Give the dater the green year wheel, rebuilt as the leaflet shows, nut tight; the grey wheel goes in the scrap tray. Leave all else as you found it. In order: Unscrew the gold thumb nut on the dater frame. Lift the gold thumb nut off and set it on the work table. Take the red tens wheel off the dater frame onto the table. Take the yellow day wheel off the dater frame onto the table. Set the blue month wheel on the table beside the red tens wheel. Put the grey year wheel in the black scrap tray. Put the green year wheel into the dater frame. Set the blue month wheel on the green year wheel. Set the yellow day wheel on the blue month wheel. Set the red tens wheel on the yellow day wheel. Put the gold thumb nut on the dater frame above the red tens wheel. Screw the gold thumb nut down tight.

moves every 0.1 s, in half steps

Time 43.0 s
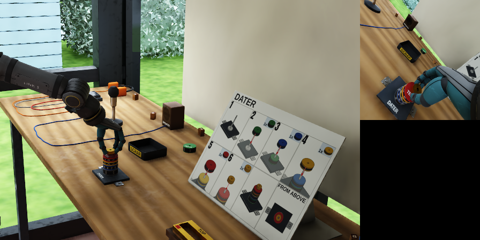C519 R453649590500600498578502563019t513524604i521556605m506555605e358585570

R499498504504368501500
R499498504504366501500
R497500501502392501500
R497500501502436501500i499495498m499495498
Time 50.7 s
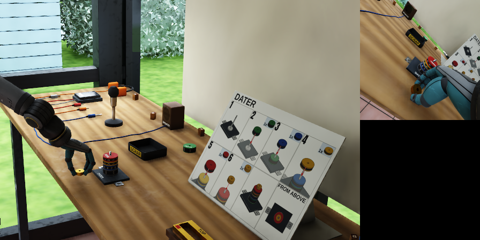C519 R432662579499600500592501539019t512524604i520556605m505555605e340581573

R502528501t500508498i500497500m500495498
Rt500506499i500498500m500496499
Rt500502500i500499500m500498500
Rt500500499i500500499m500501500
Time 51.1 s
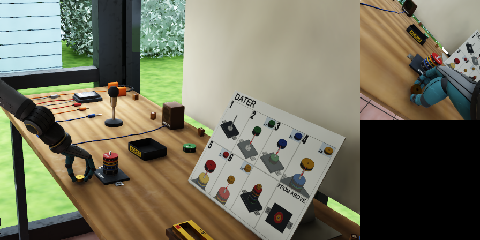C519 R432666579499600500593501538020t511523605i520556606m505555606e341581572

Rt500499500i500501500
Rt500499500i499502500m500502500
Rt500498500i499503500m500502500
Rt500495500i500506500m500506500
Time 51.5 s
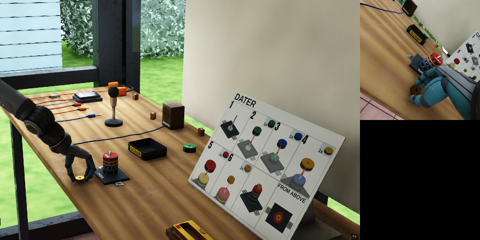C519 R432666579499600500593501538024t511521604i520558605m505557606e341581572

Rt501494500i500506500m500507500
Rt501495500
Ri500502500
R500488500t501496500i500503500m500503500
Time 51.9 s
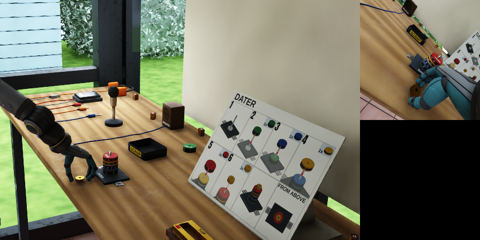C519 R432666579499600500593501538036t512515604i520564605m505564606e341581572

R500464500t501491500i500508500m500508500
R504432501t500491500i500509500m500509500
R510404506
R528392516
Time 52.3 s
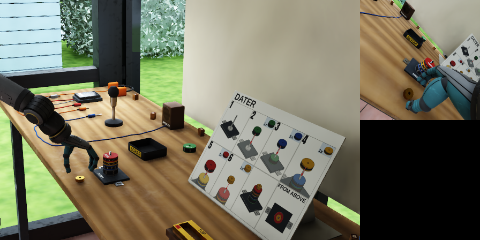C519 R433656579499600500593501538053t512507604i520572605m505572606e337581573

R553398530
R577428544500500500500
R593466552501500498500
R588506550
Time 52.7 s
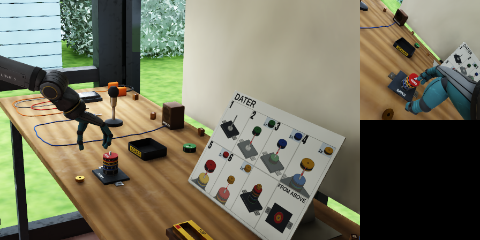C519 R442643584499600500593501538055t512506604i520573605m505573606e344581572

R567538538
R542554523t500506500i500495500m500495500
R520554510
R507540503i500495500m500495500
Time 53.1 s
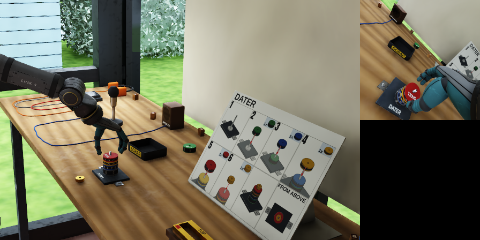C519 R453650590500600500593500538048t512510604i520570605m505570606e355583569

Rt500504500i500495500m500495500
R500508500t500504500i500495500m500495500
Rt500504500i500495500m500494500
Rt500499500i500495500m500494500
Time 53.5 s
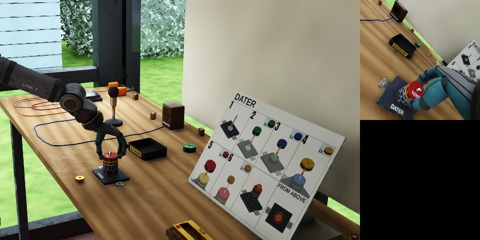C519 R453653590500600500593500538040t512513605i520565605m505565606e355584569

Rt501502500i500499500m500498499
Rt501509499i500498499m500497498
Rt501515498i500496499m500495498
Ri500494499
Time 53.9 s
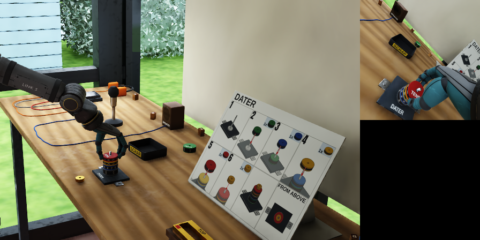C519 R453653590500600500593500538038t513514604i520564605m505564605e355584569

Rt501514497i499493499m500493498
R500488500
R500466500
R504444489i499492499
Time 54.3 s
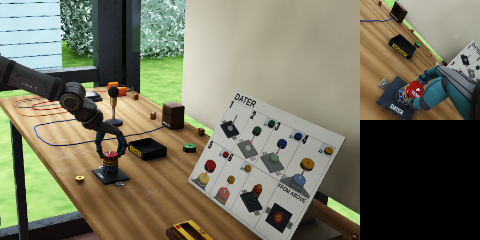C519 R453651590500600500593500538037t513514604i520564605m505564605e355584569

R513432467
R525440437
R535462408e525508471
R540498395e537514461
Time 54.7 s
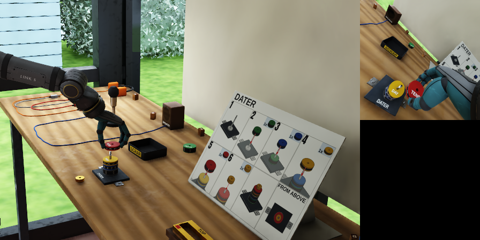C519 R456641581500600500593500538037t513514604i520563605m505564605e356584568

R538536395
R532570416
R523592442
R513598468498500499500
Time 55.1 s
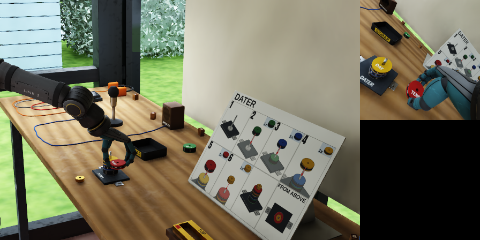C519 R462650566500600500593500538037t513514604i520563605m505564605e363587561

R506590485
R501576496
R500558500
R500538500t500514498m500493499
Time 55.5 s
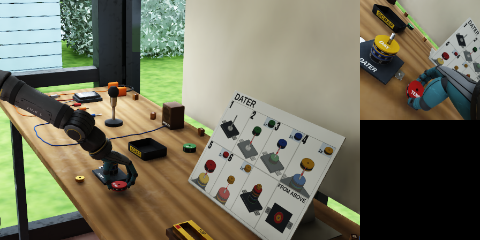C519 R463664564500600500592500538037t513514604i520563605m505564605e366589558

R500520500
Rt500507499i500496499m500497499
Rt501500500i500501500m500500499
Rt501499500m500501500
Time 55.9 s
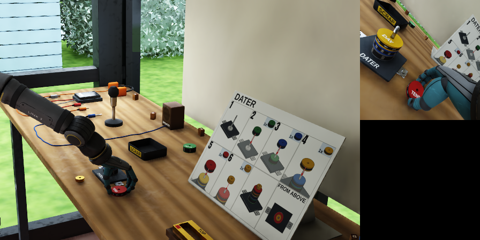C519 R463667564500600500593500538037t512514604i520563605m505564605e367590557

Rt501499500i500502500m500502500
Rt500498500i500502500m500502500
Rt500498500i500503500m500503500
Rt500493500i500507500m500507500
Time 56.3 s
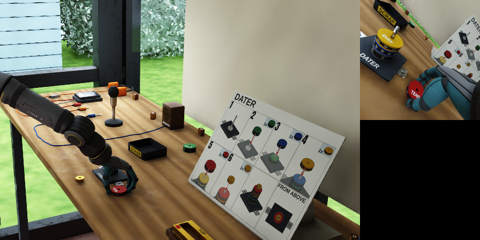C519 R463667564500600500593500538044t513511604i520567605m505567605e367590557

Rt500494500
hold
R500494500i500502500m500502500
R500474500
